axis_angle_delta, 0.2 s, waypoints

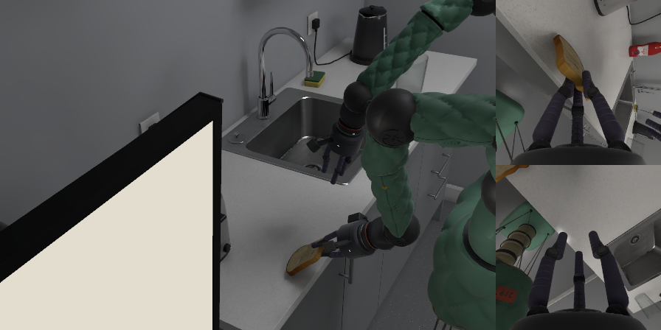R 482 0 167, 25 0 -97, 97 -2 25, 40. L 426 190 69, 80 0 -59, 59 3 80, 14. Camera -47 1175 1018, 47 -70 -54, -84 -54 -5

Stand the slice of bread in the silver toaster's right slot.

right position: 0.0 0.0 0.0; rotation: 0.20 -0.97 0.13 0.1
left position: 1.8 0.0 5.4; rotation: -0.68 0.72 0.14 10.7; gripper: 1.3
